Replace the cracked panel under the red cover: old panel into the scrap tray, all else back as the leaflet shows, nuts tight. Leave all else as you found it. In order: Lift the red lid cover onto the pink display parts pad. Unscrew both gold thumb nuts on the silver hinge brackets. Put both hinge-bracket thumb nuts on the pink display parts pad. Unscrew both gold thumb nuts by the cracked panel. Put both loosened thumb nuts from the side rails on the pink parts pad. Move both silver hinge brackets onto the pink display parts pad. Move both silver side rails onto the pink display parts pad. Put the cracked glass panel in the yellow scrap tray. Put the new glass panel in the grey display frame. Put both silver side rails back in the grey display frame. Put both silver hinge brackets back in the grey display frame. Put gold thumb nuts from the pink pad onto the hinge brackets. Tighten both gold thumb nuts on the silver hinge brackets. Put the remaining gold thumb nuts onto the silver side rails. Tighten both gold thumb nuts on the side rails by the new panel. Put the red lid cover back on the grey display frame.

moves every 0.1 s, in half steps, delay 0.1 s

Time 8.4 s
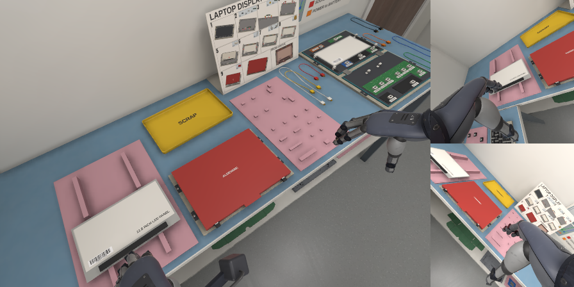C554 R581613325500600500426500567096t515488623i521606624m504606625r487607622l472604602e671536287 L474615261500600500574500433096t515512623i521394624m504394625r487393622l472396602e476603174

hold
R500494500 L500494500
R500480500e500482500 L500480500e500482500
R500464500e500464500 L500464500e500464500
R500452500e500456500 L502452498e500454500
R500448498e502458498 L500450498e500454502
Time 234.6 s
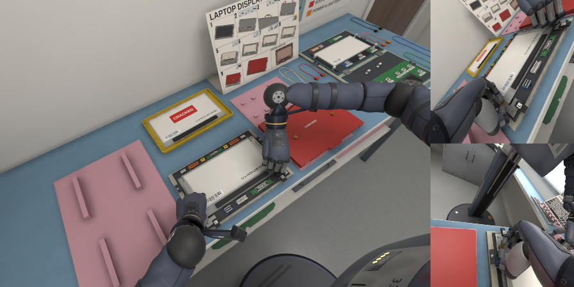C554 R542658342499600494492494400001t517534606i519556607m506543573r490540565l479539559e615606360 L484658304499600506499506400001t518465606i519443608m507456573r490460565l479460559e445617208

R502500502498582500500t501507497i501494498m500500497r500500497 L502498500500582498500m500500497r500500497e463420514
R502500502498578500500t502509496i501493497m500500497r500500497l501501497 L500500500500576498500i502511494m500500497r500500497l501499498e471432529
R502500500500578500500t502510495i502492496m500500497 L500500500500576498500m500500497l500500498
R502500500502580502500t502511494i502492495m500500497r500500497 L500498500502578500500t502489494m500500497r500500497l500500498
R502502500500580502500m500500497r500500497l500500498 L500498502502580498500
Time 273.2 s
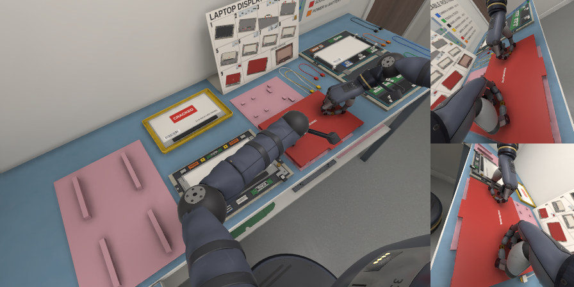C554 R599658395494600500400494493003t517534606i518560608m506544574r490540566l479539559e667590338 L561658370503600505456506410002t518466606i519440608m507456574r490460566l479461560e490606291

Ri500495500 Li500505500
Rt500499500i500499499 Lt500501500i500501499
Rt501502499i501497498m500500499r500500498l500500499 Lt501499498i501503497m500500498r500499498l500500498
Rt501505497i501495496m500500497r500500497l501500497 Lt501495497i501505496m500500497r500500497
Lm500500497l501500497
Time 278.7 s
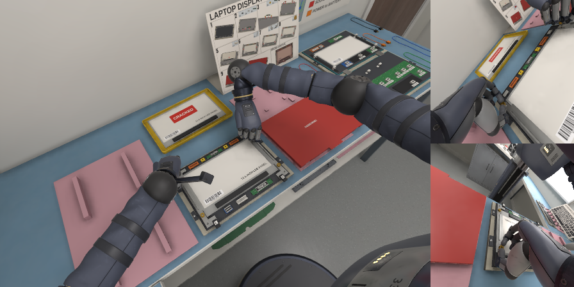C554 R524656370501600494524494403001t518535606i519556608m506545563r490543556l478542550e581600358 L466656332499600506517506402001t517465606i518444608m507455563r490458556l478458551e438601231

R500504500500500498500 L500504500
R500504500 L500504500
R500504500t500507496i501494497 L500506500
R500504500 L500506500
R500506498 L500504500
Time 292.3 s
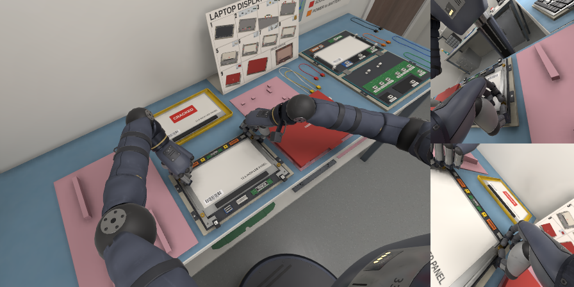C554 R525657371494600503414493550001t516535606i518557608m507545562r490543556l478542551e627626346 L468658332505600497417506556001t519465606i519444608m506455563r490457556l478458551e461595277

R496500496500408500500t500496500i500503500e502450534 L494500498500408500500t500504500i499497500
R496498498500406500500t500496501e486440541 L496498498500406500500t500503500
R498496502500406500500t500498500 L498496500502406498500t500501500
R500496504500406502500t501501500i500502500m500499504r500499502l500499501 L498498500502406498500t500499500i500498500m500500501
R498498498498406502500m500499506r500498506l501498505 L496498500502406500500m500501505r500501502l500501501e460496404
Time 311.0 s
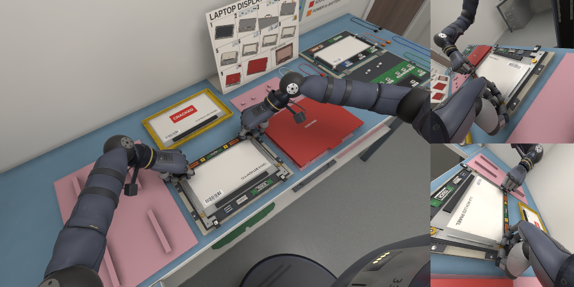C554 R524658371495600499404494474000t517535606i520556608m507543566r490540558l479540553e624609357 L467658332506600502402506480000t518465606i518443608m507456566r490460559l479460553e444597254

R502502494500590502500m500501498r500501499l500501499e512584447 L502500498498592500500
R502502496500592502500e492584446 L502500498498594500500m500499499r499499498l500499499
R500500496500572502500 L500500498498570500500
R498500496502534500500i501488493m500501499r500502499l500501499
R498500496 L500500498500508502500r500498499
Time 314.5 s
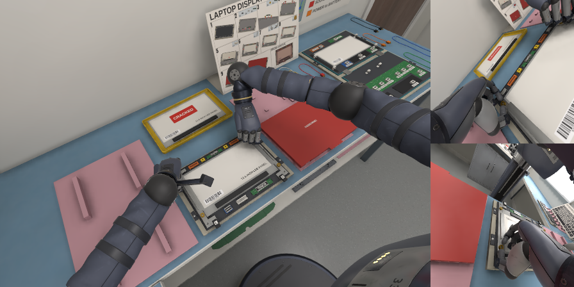C554 R524658370501600494524494403003t518533606i518560608m507543574r490540566l479539560e580603357 L466658332499600506517506402003t518467606i518439608m507457574r490460566l478461559e438602231

R502500500500506500500i501494500e508490508 L500500500500504500500t500497500i500505500
R502500498500506500500t500499499i500498499e508492508 L500500502500508500500t500502500i499500500
R500502500500526500500t501504496i501494496m500500498r500500498l500501498 L500502502500526500500t500499498i500503498m500499499r500500499
R500502502500550500500t502510494i502492494m500500497r500500497l501500497 L502502500500550500500t501493496i502507496m500500497r500500497l500500498
R500500502498562500500t501508496i501494496m500500497 L502500500500562500500t501492496i502508496l501500497
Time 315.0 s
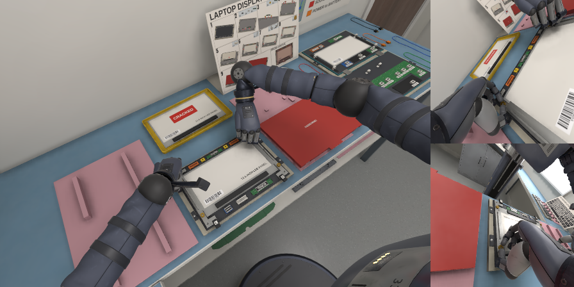C554 R524658369501600494508494400001t517534606i519556608m507543573r490540565l479539559e583602358 L466658332500600506501506400001t518465606i518443607m507457573r490460566l478461559e437600230

R502500502498566500500t501510496i501492496m500500497r500500497l501500497 L500500502500564500500t501491496i502509495m500500497r500500497
R502500502500564500500t502511495i501491495m500500497r500500497 L502500502500564500500t501490496i501510495m500500497r500500497l501499498
R502500500500564500500m500500497l500500498 L502500502500564500500t501490495i501511494m500500497r500500497l500500498
R502500500500568502500t503512494i502490494m500500497r500500497l500500498 L502500500500566498500t501489495m500500497r500500497l500500498e508506534
R502502500500574502500 L502500500500574500500m500500497r500500497l500500498
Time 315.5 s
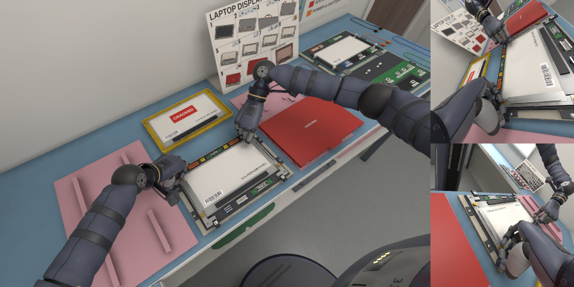C554 R524658370497600495450494414000t516535606i519556608m507543568r491540561l479539555e601607360 L466658332503600505445506417000t518465606i518443608m507457569r490460561l479460555e437596234

R502502500500580500500i501489494m500500497r500501497l500501498 L502500502500582500500
R504502500500586500500 L502500500500588498500t501489494m500500497r500499498l500499498e530512579
R504502500500592502500 L502502500500592500500
R504502498500592502500t503513493m500501498r499501499l500501499e567514479 L504502500500592500500
R502502496500590502500e545544468 L502502500500592500500m500499498r500499498l500499498
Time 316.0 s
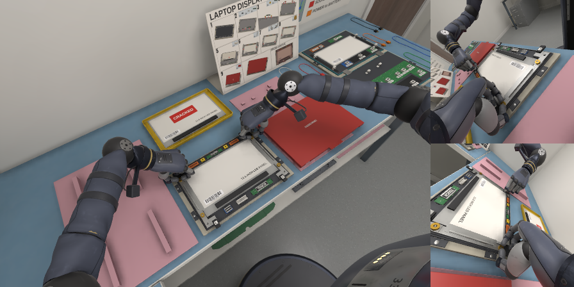C554 R524658371495600499403494476000t516535606i519556608m507543565r491541558l479540552e623609358 L467658332506600501402506482000t518464606i518443608m507457564r490459558l478459553e443598252

R502502496500590502500e522572455 L502502498500592500500
R502502496500592500500t504512493m500501499r500501499l500501499e498586446 L502502498500592502500
R502502496500584500500 L502500498500582502500m500499499r499498499
R500500498500550502500 L500500498498548502500
L500500498
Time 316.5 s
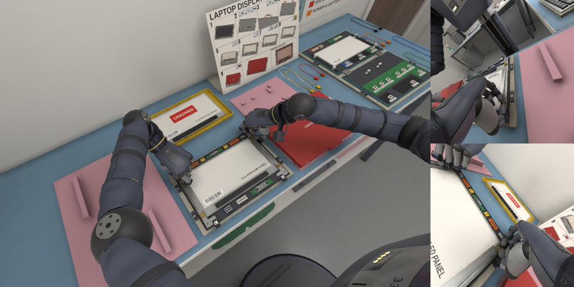C554 R525658371494600503414494551001t516535606i519556608m507545563r490542556l478542551e627625347 L468658332506600497418507557000t518465606i518443608m507455563r490458556l478458551e459596276

hold
hold
R498500496502502498500t502509496i501493496 L498500498500502500500t501493496i502508496
R500500496500496498500t500502499i500498499 L498500500500496500500t500498499i500502499
R498500496500462498500t500499500i500501500 L496500500500462502500t500501500i500499500
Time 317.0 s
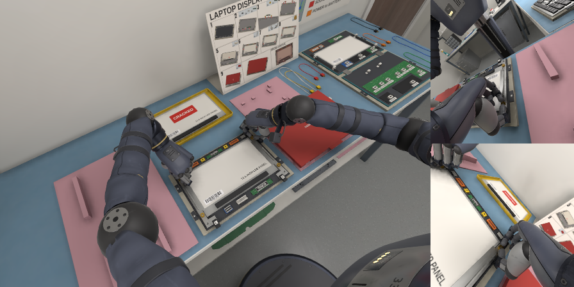C554 R525658371495600504416494554001t517535606i519556608m507545563r490542556l478542551e627626346 L468658332506600496420507559001t518465606i519443608m507455562r490457556l478458551e461595278

R498500496500424498500t500497500i500502500 L496500500502426502500t500503500i499498500e437508431
R496500496500408500500t501495500i500503499e503452532 L496498498502408500500t500504500i499497500
R496498500500406502500t500497500i500502500e488440541 L496498498500406498500
R498496504500406502500t500499500i499503500m500499502r500499501l500499501 L498498500502406498500t500501500
R500496504500406502500t500501500m500499505r500497503l500500503 L498498500502404500500
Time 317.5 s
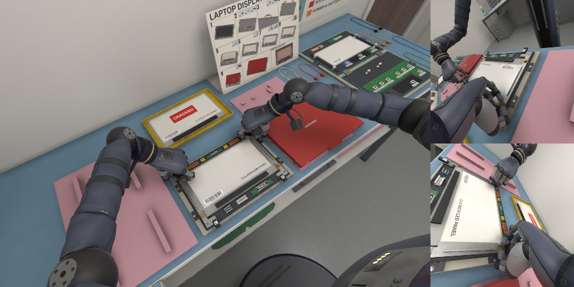C554 R524658371495600499401495485006t517531606i518560608m507545563r490542556l478542551e627615353 L467658332506600500400506492006t517468606i518440608m507455562r490457556l478458551e448597260

R498498498498406502500m500498507r500499506l500499504 L498498498502404498500t500499500i500499500m500501504r500502504l500501503e457492402
R496498498500410500500t501501500m500499507r500499505l501497504 L498498498502410498500m500502507r500501504
R496498498500414500500m500500506l501498505 L498498498502414500500m500501508r500502507l501502506e473468435
R498500500500422500500r500500502 L500498500502422500500m500501507r500500504l501501504
R500500500500434498500r500500502 L502500498502434500500m500500505r500500504l500500503
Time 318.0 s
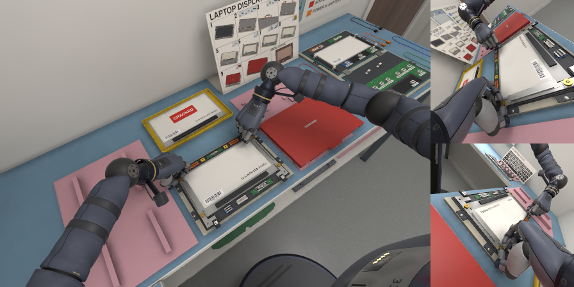C554 R524657370496600495445493417005t517532606i518562608m507543572r490540562l479539557e607612358 L466658332503600504440505420004t517467606i518439608m507457570r490459561l478460555e437594237

R500500498500440498500m499500502r500500502l500500502 L502502498502440498500m500500502r500500502l500500502e495496474
R500502498500438500500r500500502 L502502498500438498500m499500502r500500502e503532476
R500502498502432500500r500500502 L502502498500432500500e511560477
R500502498502430498500 L500502500500428502500r500500501l501500501e521578487
R500500498502442498500e442470493 L498500500502440500500r500501501e524570495
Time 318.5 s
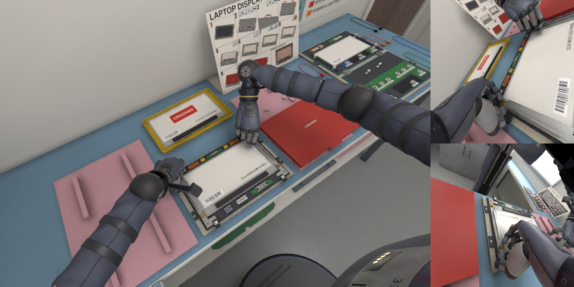C554 R524658370500600494504494400005t518532606i518562608m506543574r490540565l478539560e587607358 L466658331500600506496506400004t517467606i518439608m506457574r490459564l478460558e436597230

R500500500500470500500 L498500500502468500500
R500500502500492500500 Lr500501501l500501501
hold
hold
R500500498500502500500t500505500i501495500 Lt500495501i500505500
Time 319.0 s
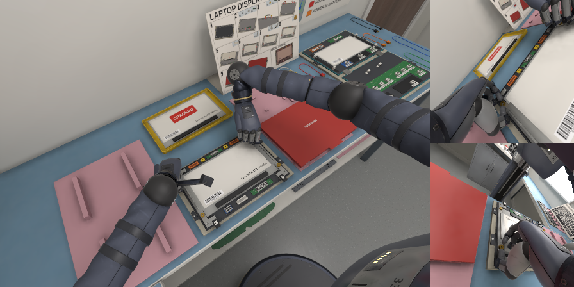C554 R524658370501600494524493403005t518532606i518562608m506543574r490540566l478539560e579603357 L466658332499600507517507402004t517467606i518439608m506457574r490460566l478461560e440606229

R500500498500504500500e510494504 L500500500500504500500
R502500500500506500500i501495500e508492508 L500500500500506500500t500496500i501506499
R502500500500510500500t500498500i500495500e512494507 L500500502498510500500t500502499i501506499
R500502500500532500500t501500499i500498499 L500502502498532500500t500499497i501504497m500499500l501499499e490474500
R500502500500558500500t501503497i501496497m500500498r500501499l501500498 L502502502500558500500t501498498m500499498r500500498l501499498e480440503
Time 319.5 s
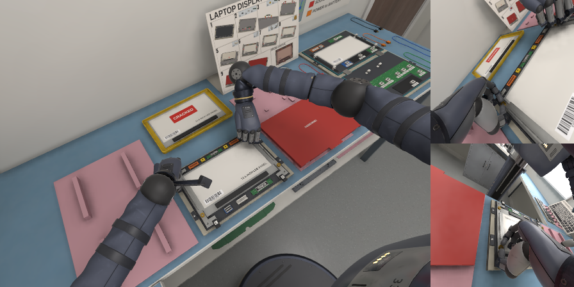C554 R524658370501600494519494402001t517534607i519557609m506543574r490540566l478539560e581601358 L466658332499600506512506401000t517465607i519443609m506457574r490460566l478461560e439606230

R500500502500568500500t501505498m500500497r500501498 L502502500500568500500t501495498i501503498m500500497r500500497e481428513
R502500502500568500500r500500497l500500497 L500500500500566500500i501504499l500500498e489444521
R502500502500564500500i500496499m500500497r500500497e574526501 L500500500500564500500i501505498m500500497r500499497l500500498
R502500502500564502500t501505498i500495498l500501498 L500500500500562500500t500495498l500500498
R502500502500572502500m500500497r500501498 L500500500500570498500t501494498i501507497m500500497r500499498l500499498
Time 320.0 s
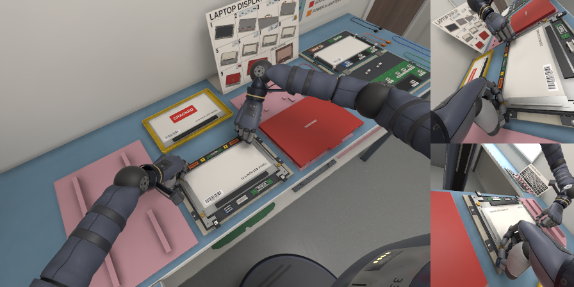C554 R524658370498600495462494408000t517535606i519556608m506543571r490540563l479539557e599606360 L466658332502600505456505410000t518465606i519443608m506457571r490460563l479460557e436593234

R502502502500580500500t501506497i501494497r500501498l500501498 L502500500500580498500t501494497m500500498r500499498l500499498
R502502502498586500500t501507497i501493497m500501498 L502500500502588500500t501493497i501508496m500500498r500499498
R502502500500590502500e588498490 L502502500502592500500i501509495m500499498r500499498l500500498e532508585
R504502500500592502500t502509496i502492496m500501498r499501498l500500499e577498486 L502502500500592500500t501492496
R504502498500592502500e557526473 L502502500500592500500
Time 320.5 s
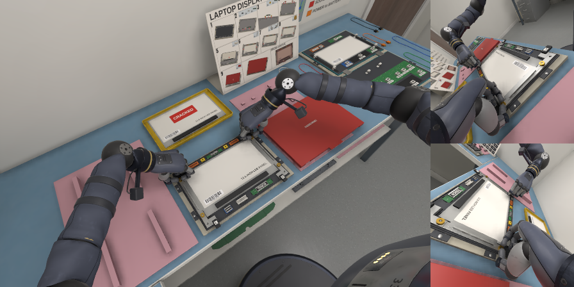C554 R524658371495600498406495467000t517535606i519556608m506544568r490541560l478540555e621609358 L467658332506600502404507473000t518465606i519443608m506456567r490458559l478459554e442598249

R502502498500590500500t502510496i502491495m500500498r500501498l500501498e534558460 L502502498500592502500t501491495i501510494m501500498r500500498l500499499
R502502496500592500500e510584448 L502502498500592502500
R502502496500594500500t502511495i501490494m500500498r500500498e490582448 L502502498498592502500t501489494i502511493m500500498r500499498l500499499
R500502496500568502500t503511494i501489493l501500499 L500502498498566502500
R500502498502530502500 L500502498500528502500
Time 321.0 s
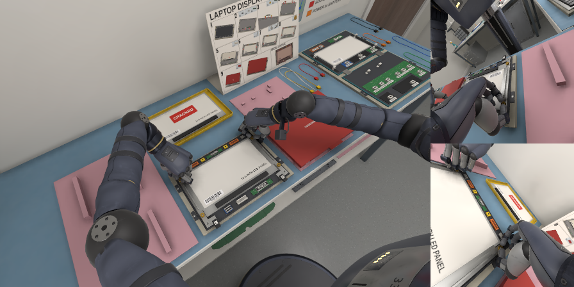C554 R525658371494600502412494548000t516535607i520556609m506544565r490542558l478541553e628624348 L468658332506600497416507554001t519465606i518443608m507456564r490457557l478458552e458595274

R498502496 L498502498500506502500
Rt502512494i501488493m500500499r500501499l500501499 Lm500499499r500500499l501500499
hold
Rt502511494i501489493 Lt499489494i502511494l500500499
Rt501505498i501495497 L498502498500502500500t499495498i501505498
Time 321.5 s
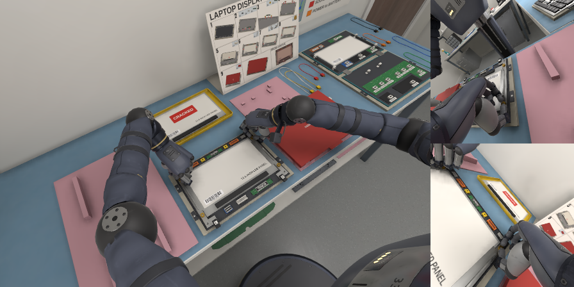C554 R525658371494600504416493554000t517535606i518556609m506545564r490543556l478542551e627626346 L468658332505600496419507559001t520465606i518443608m506455563r490457556l478458551e461595278

R500502498500502498500t500499500i501500500m500500501r500499501l500499501 Lt500501500i500499500m500501501r500500501l500500501
R500502496500474498500t500498500i500502500 L496502500500474502500t500502500i500498500l500500501
R498502496500432498500t500496501i500503500 L496500500500434502500t500504501i499497500
R498500500500410500500t500496500i500503500 L496498500500412500500t500503500
R498496502500408502500t500498500e492440540 L496498500502406498500t500501500i500498500e429510403
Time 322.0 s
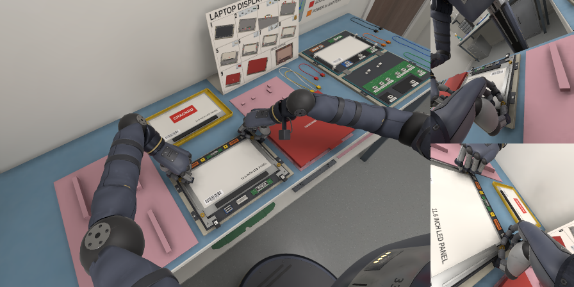C554 R525658370495600502403495524004t517533606i519559609m506545564r490542557l478541552e628622348 L467658332505600497405506532004t520468607i518441608m506456564r490457557l478458552e456596272

R498494502500408502500t501500500i500503500m500500502r500500501l501500501e472446541 L498496500502406500500i500498500m500500502r500501502l500500501
R498494504500406502500m500499504r500499504 L498496498502404500500t499499500m500501503
R496498500498404502500i499501499m500500506r500499504l501498505 L498498498502404498500m500501504r500501502l500500501
R496498500498408500500m500500506r500500504 L498498498502408498500m500501505r500502503l501503503e466488411
R498498498500414500500m500500505r500500503l500500503 L498498500502412500500t499500500m500500506r500502504l501502504e471466431
